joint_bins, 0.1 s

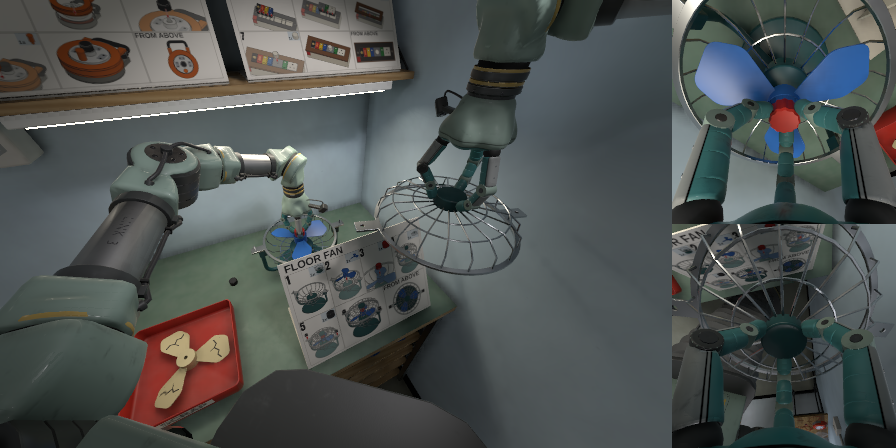R joints 136 21 -116 91 -81 104 -61, 467 -101 1330, 0 -1 -100, -6 -100 1, 41, tips 0 -28 146, 25 14 145, -25 14 145. L joints 98 29 -119 66 -97 84 -149, 619 259 1034, 0 0 -100, -91 -41 0, 26, tips 0 21 145, 16 -13 145, -20 -8 145. Torso joints 497. Base. Head 13 41. Camera 111 19 1541, 74 17 -66, 22 -98 0

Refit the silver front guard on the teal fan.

128 128 128 128 128 128 128 46 128 128 128 128 128 128 128 128 128 128 128 128 128 128 127 125 24 128 134 130 136 123 131 120 124 131 128 128 128 128 128 128
